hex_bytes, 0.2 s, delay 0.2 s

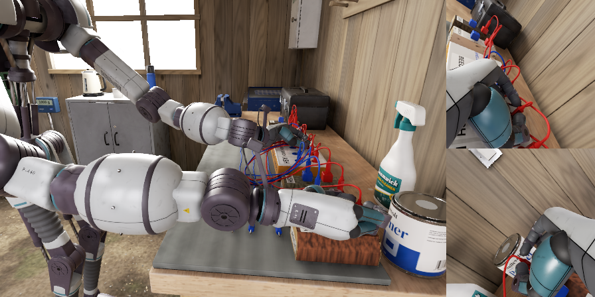R 255 260 428, 82 21 53, 54 0 -84, 5, tips 23 40 133, 26 76 135, 9 55 92. L 297 289 869, 91 34 -22, -23 -1 -97, 4, tips 24 -41 133, 26 -76 135, 9 -55 96. Base. Camera 377, 0 33 94, 100 0 0

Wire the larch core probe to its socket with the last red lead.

8017F97B3800800800F2F8008008008008008008008008007FD8057B4806800804F20800800800800800800800800800800800800
